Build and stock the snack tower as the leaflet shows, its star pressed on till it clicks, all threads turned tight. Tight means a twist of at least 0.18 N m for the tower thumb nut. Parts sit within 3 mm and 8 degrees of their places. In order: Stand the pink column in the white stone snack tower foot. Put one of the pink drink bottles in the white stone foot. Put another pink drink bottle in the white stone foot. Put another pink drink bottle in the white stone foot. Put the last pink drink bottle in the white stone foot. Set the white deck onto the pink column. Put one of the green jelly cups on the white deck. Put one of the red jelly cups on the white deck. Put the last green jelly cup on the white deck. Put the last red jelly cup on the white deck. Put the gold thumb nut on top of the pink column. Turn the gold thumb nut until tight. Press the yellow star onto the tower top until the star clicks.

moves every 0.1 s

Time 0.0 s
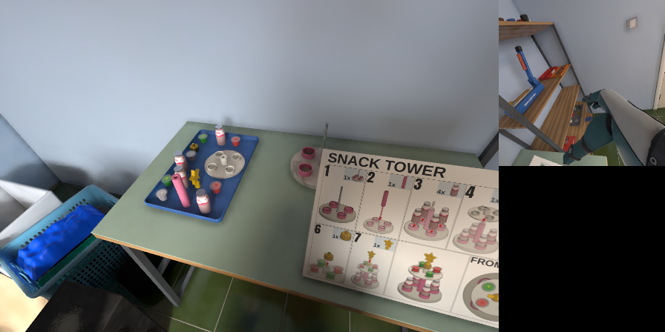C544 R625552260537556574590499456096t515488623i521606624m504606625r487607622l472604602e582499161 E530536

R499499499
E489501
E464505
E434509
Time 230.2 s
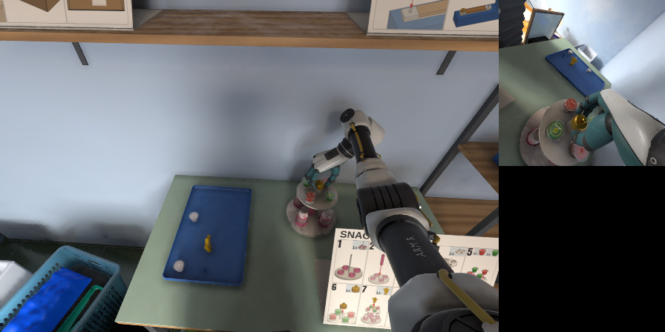C544 R559655384500600499400499491030t515523624i524568625m506569626r490540566l478539560e564596312 E480543

Rt500503501i500495500
Ri499500500m500501500
Rt500504501i500501500
Rt500506500
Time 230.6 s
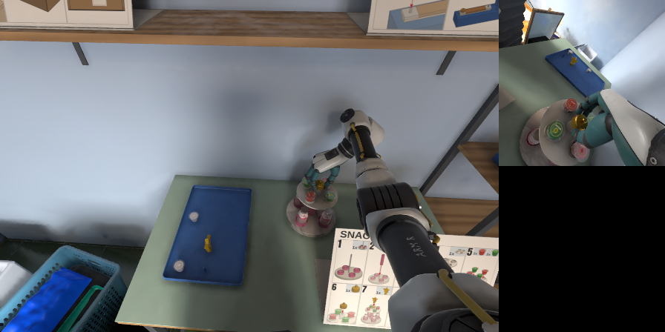C544 R559655384500600499400499491028t515526625i524568626m506571626r490540566l478539560e564596313 E480543

Rt500507500
Rt500505498i499496499m500497499
Rt501509497i499493498m500494498r500500498l501501498
Rt501514495i499490497m500491497r500500497
R499497494501506499500i499491498l501500497
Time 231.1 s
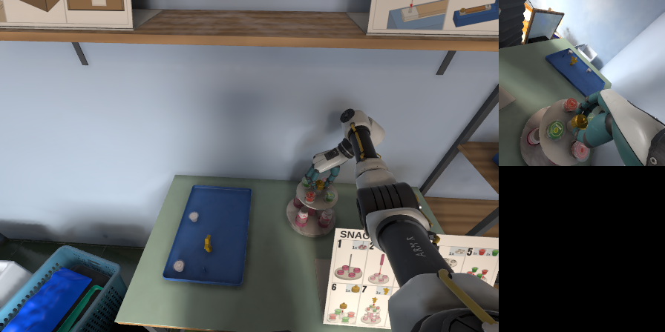C544 R559655384500600499400500492024t515528624i524566625m506569625r490540564l479540558e564596312 E480543

R499497495501515499500m500493498r500500497l501500497
R500497495501520500500r500500497
R500497496501521500500t503514496r500500497l500500498
R500498497501521500500r500500497l500500498
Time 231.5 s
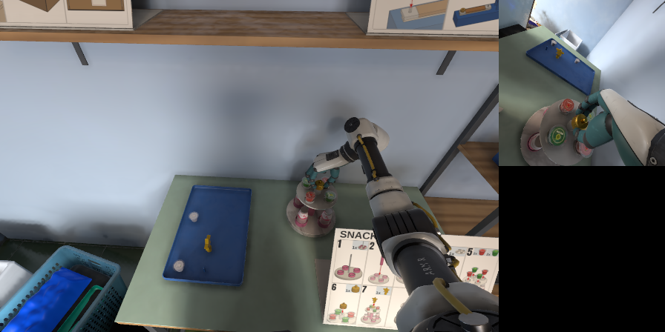C544 R559655384501600500402501519024t514529624i524566625m506570625r490540561l479540555e572604303 E480543

R500498498500527500500
R500498498500536500500r500501497l500501498
R500498497501543500500
R501498497501545500500
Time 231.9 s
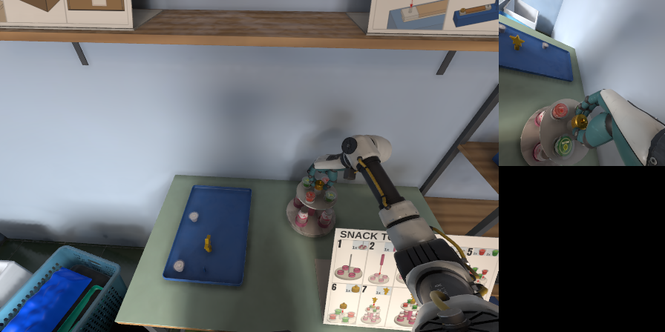C544 R559655384500600499425500567024t515529624i524566626m506570625r490541558l479540553e582611290 E480543

R501498498501545500500r499501498l500501498
R501498498500546500500
R501498498500548500500
R501498498500549499500r500502499
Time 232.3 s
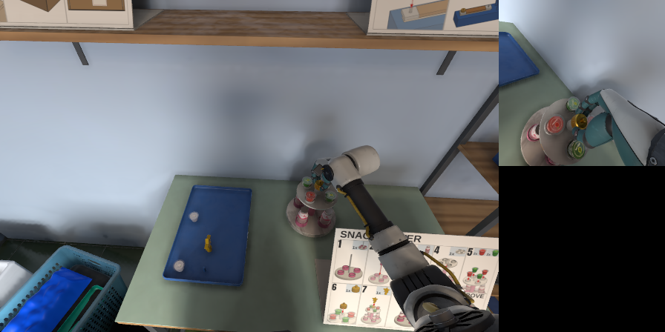C544 R559655384499600500484500599024t516529624i525567626m507570625r490541556l478541551e580619281 E480543

R501498498500552499500
R501498498500555499500
R502498498500556499500
R502498497499556499500
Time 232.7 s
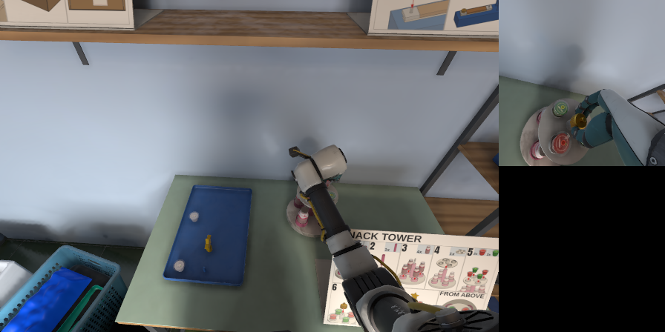C544 R559655384498600501559501581024t518529624i525567626m506568625r490543556l478541551e560627283 E480543

R502498497499556499500
R502498497499555499500t497513496i498490497
R502498496499555499500
R502498496499552499500
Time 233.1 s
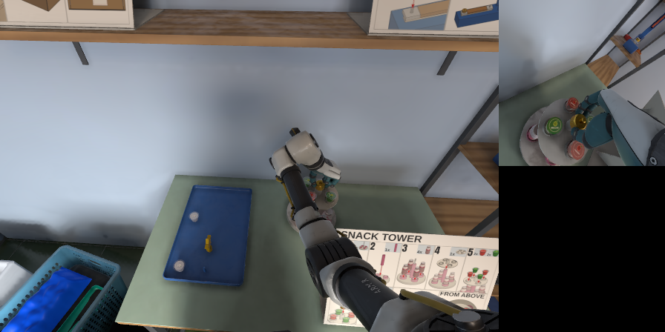C544 R559655384499600501599501514024t518528624i525566625m506567625r490543556l478541551e542620296 E480543

R502498495498544499500
R502497494498537499500i498493498m500497499
R502497493499534500500
R502497493499524500500
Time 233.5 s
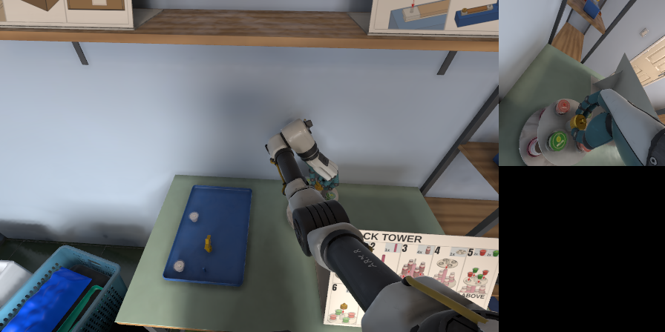C544 R559655384500600501593500462024t517527624i524565625m506567625r490543556l478541551e535606309 E480543

R502497493499511500500
hold
hold
Rt499510498i499496499m500498499
R501498493t500502500i500499500m500499500
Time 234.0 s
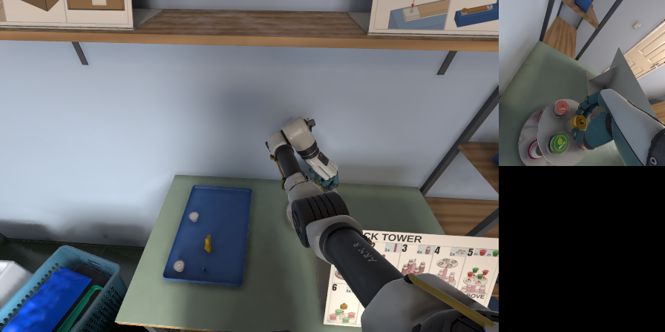C544 R559655384500600500591500458025t516526624i524565625m506567625r490543556l478541551e534603312 E480543

Rt500499500i500502500m500502500
Rt499497499i500504500m500505500
Rt499496499i500507500m500507500r500500501l500500501
Rt498496499i500506500r500498504l500500503
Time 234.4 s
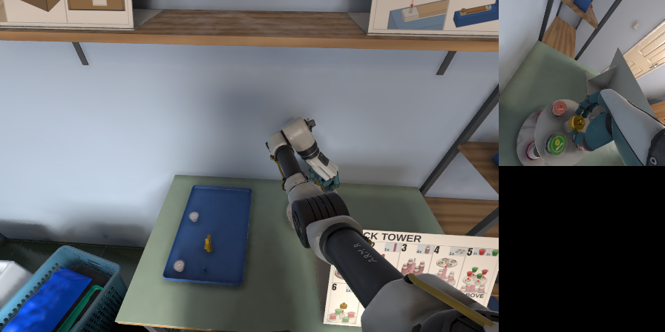C544 R559655384500600500591500458034t517521624i524569625m506571624r490543556l478541551e534603312 E480543

Rt498497500m500502501r500499504l500499503
Rt498499500m500501501r500498507l501498506
R500498496500496500500l500499503
R500498497500484500500t500501500r500500504l500500503
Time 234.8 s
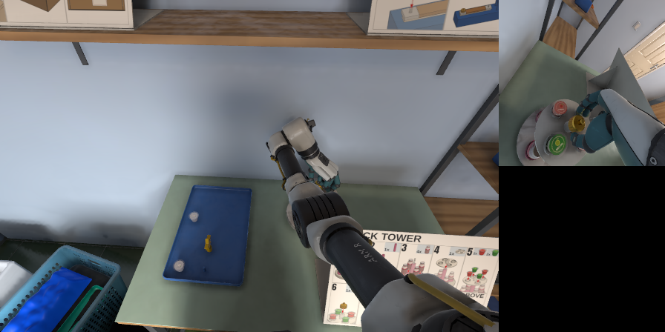C544 R559655384500600499591500460039t515519624i524573625m506573625r490540563l478540557e534603311 E480543

R499498497501473500500r500500502l500500502
R499499497501467500500r500500502
R500499497500461500500
R500499498500453500500l501500501
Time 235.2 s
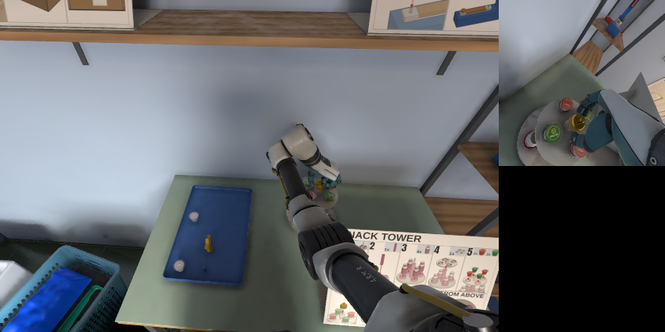C544 R559655384500600500600500505039t515520624i524573625m506574625r490540565l478540559e539617301 E480543

R500499498500448500500
R500498498501446500500l501499501
R500498498501445500500
R500499498500444500500
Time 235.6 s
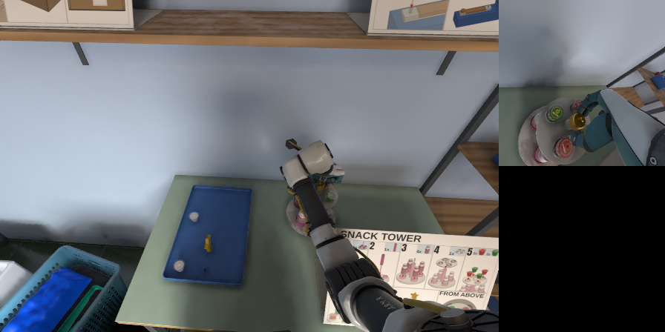C544 R559655384500600500567500574039t515520624i524573625m506574625r490540566l479539560e553627286 E480543

R500499498500444500500
R500498498500445501500
R500498498500446501500
R500498498501450501500
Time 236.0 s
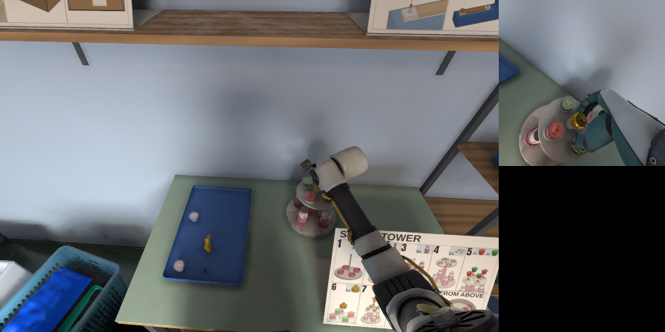C544 R559655384501600499492501600039t515520624i524573625m506574625r490540566l479539560e574622281 E480543

R500498498500453501500
R501498498500454501500
R501498499500455502500
R501498498499456501500
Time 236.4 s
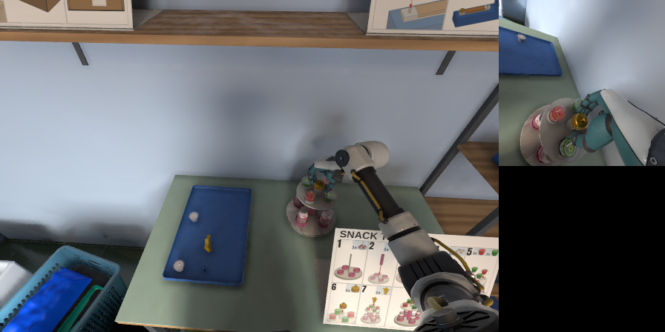C544 R559655384501600500431501573039t515520624i524573625m506574625r490540566l479539560e583613287 E480543

R500498498499456501500
R499497498500460501500
R499497497500469501500
R499497495500476500500
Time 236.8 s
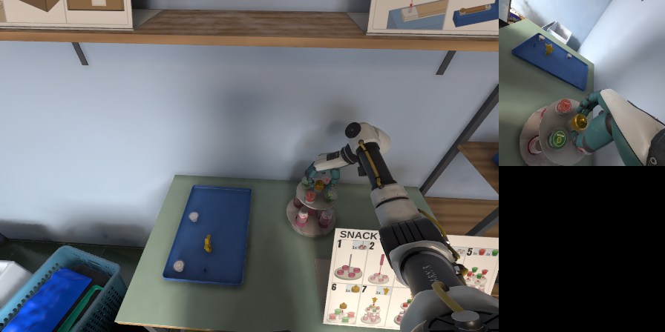C544 R559655384500600500403500525039t515520624i524573625m506574625r490540566l479539560e574606300 E480543

R500497495500479500500
R500497496500480500500
R499498496500481500500
R498497494500488500500
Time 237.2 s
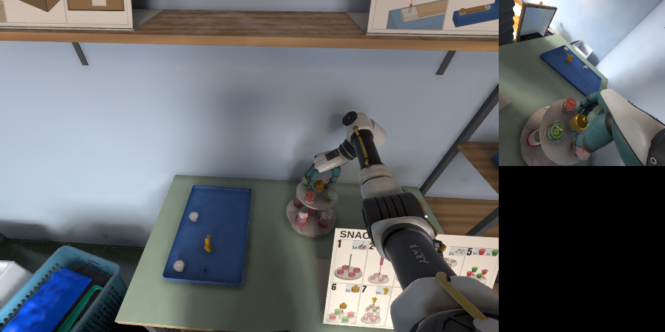C544 R559655384499600500400499495039t515520624i524573625m506574625r490540566l479539560e566598311 E480543

hold
R499497493500500499500
hold
hold
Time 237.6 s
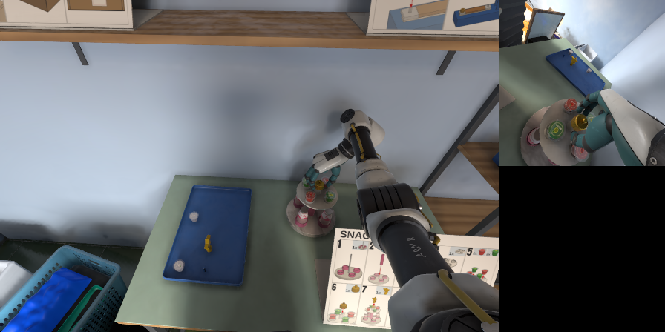C544 R559655384500600499400500491039t515520624i524573625m506574625r490540566l479539560e564596312 E480543

Rt500505500i499496500m500495500
hold
Ri500496500m500495500
Rt500504500i500496500m500499500
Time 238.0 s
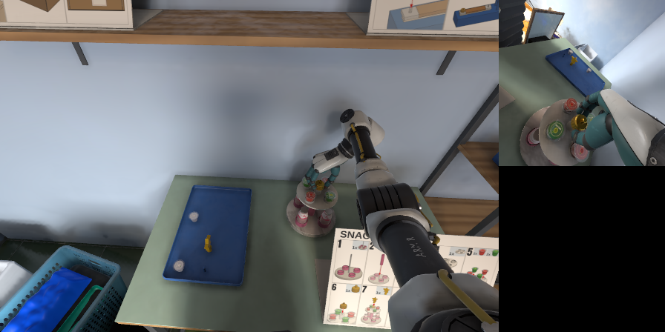C544 R559655384500600499400500491030t515524624i524569625m506570626r490540566l479539560e564596312 E480543

Rt500503500i500496500
Rt500504500i500496500
Rt500501500i500501500
Rt500504499i500498500m500496499
Rt501509498i499496499m500493498r500500497l500500498
Rt501511497i499494498m500492497
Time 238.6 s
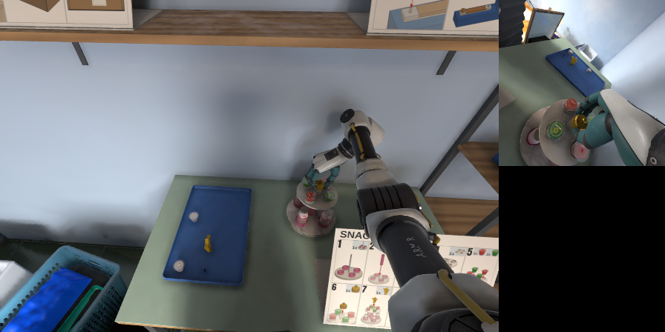C544 R559655384500600499400500491026t515527624i524567625m507569626r490540564l479539559e564596312 E480543

R499497494501502500500t501508498i499495499m500494498r500500497l501500497
R499497495501509500500t501509498i499495499m500494498r500500497l501501497
R500497495501516500500r500500497
R500497495500520500500r500500497l500500498
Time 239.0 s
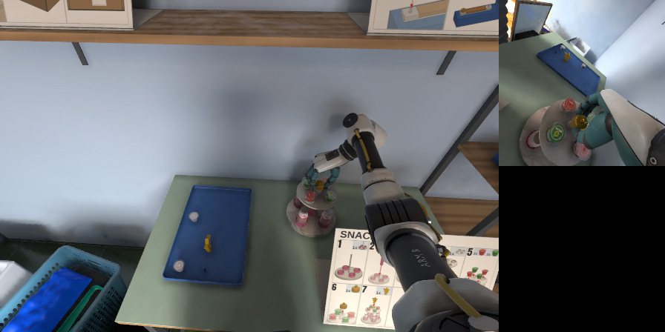C544 R559655384500600500400500506025t514528624i524566625m507569625r490540561l479540555e569601307 E480543

R500498496500521500500m499493498r500500497l500500498
R500498497500522500500t502511498i499494499l500500498
R501498498501531499500t503512497i499493498m499492497r500501497l500501498
R501498498501541499500t503513496m500492497l500501498
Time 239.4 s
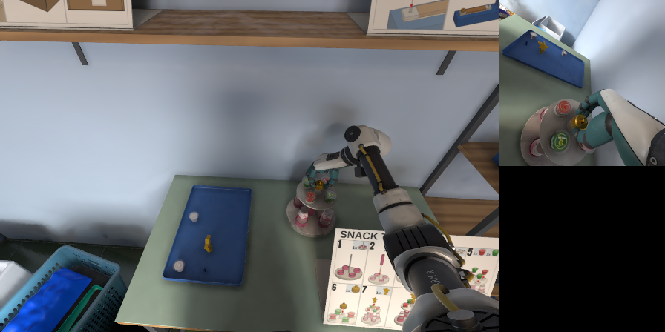C544 R559655384501600499410501544024t515528624i524566625m506569625r490541558l479540553e577608297 E480543

R501498497501545500500
R501498498501546501500t502512497r499501499l500501499
R501498498501546500500i499492498m500491497l500501499
R501498498500546500500
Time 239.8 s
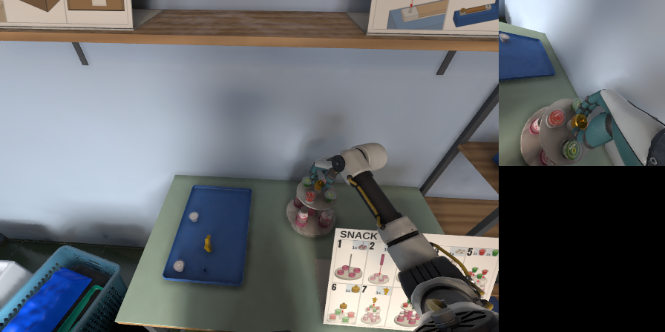C544 R559655384499600499456500590024t516529624i524567625m506569625r490542557l478541551e583616283 E480543

R501498498500547499500t501511497r500501499l500501499
R501499498500550499500
R502499497500552499500
R502498497500552499500
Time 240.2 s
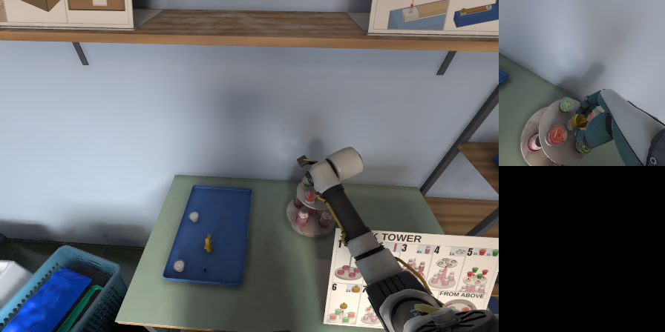C544 R559655384498600500526500597024t517529624i524567626m506569625r490542556l478542551e570625280 E480543

R502498497500552498500
R502499497499552498500
R502499497499552499500t497512497m500493498r500501500
R502498497499552499500
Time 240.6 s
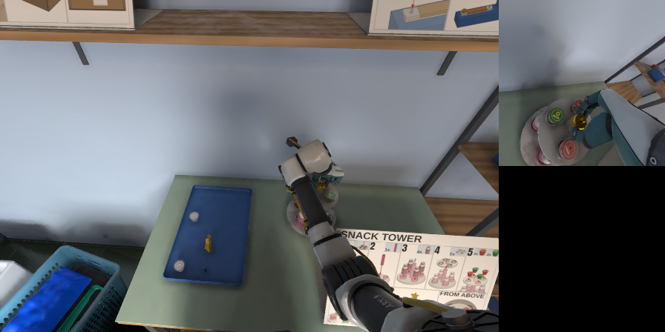C544 R559655384498600501585501553024t518528624i524566625m506567625r490543556l478542551e550626288 E480543

R501498496499544498500
R501498495499525498500
hold
hold
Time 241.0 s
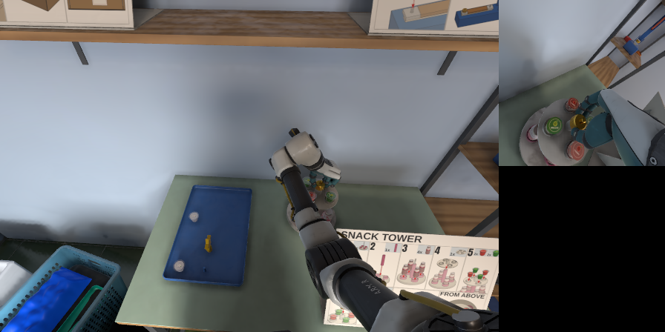C544 R559655384500600501597500525024t517527624i524566625m506567625r490543556l478542551e542621295 E480543

R502498495499519500500t497514496m500496499
R501499495498537500500
R501499495498541499500
R501498494498537499500
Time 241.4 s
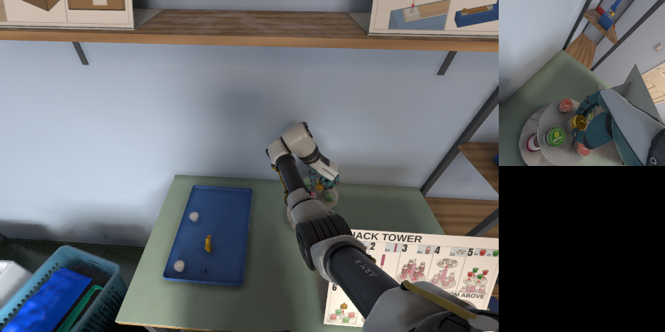C544 R559655384500600501598500479024t516526624i524565625m507567625r490543556l478542551e537612305 E480543

R501498493499530499500
R501498492499518500500
hold
hold
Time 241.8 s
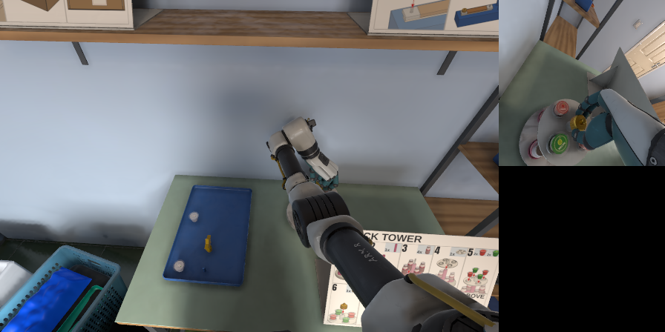C544 R559655384499600501591501458025t515526625i524565625m507566625r490543556l478542551e534603312 E480543

Rt499514497i499496499m500497499
Rt499506499i500498500m500499500
Rt500499500i500501500m500501500
Rt500498500i500503500m500503500
Rt500496500i500505500m500505500
R500497495t499496499i500507500m500506500r500499502l500499501
